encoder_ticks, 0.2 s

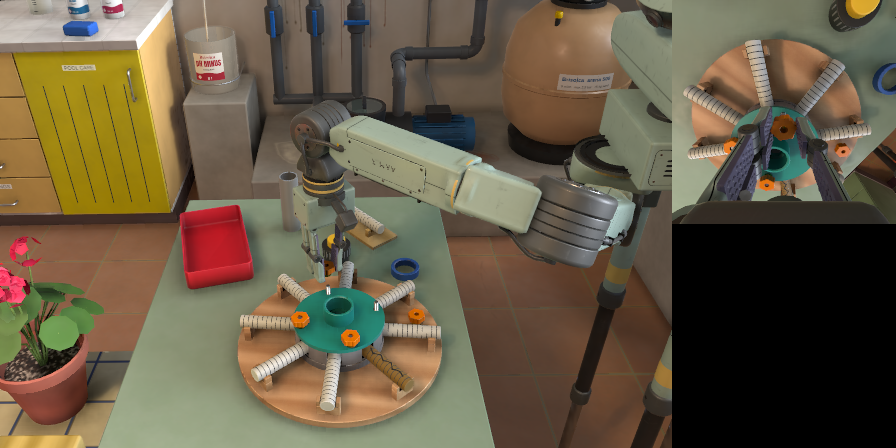R joints -66 116 82 101 63 92 -158, 695 89 124, 1 0 -100, -85 -52 0, 26. Torso joints 608. Base. Camera 626 929 775, 5 -83 -56, -100 -4 -2
1295,3370,2982,3193,2765,3096,247,26,608,0,0,2048

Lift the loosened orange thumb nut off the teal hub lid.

1326,3331,2955,3187,2797,3131,467,20,608,0,0,2048
